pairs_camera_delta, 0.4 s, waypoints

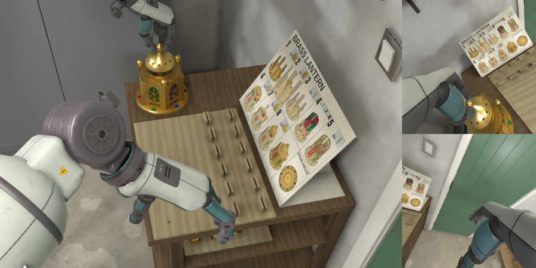R -35 142 779, -2 66 75, 99 11 -7, 119, tips 21 -14 152, 30 130 154, 6 130 155. L -123 -262 1419, -2 65 76, -98 16 -16, 6, tips 22 -39 153, 25 -75 155, 8 -56 79. Base. Camera 1109, 2 -66 -75

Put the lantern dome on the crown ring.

R: position x=+0 y=+0 z=+0 rotation rx=+0.0 ry=-0.3 rz=-0.3 thumb thumb_x=+0 thumb_y=+0 thumb_z=+0 middle middle_x=+0 middle_y=+0 middle_z=+0 | L: position x=+0 y=+8 z=+12 rotation rx=+1.6 ry=+0.8 rz=-0.6 grip=-6 thumb thumb_x=+6 thumb_y=-21 thumb_z=-7 index index_x=+2 index_y=+20 index_z=-7 middle middle_x=+0 middle_y=+1 middle_z=+0 | base forward=+0 left=+0 turn_left=+0.0
